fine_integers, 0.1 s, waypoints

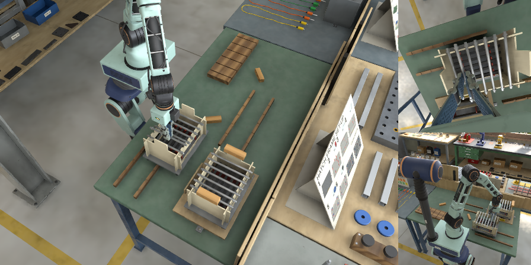R 324 -254 160, -1 -1 -100, 1 100 -1, 7. Base. Camera 797 -844 1231, -28 50 -82, 87 49 0
32400,-25416,15986,-185,-31337,101,654,0,0,0

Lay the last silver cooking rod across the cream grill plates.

32436,-25498,14061,-207,-31401,31,0,-45,-10,0
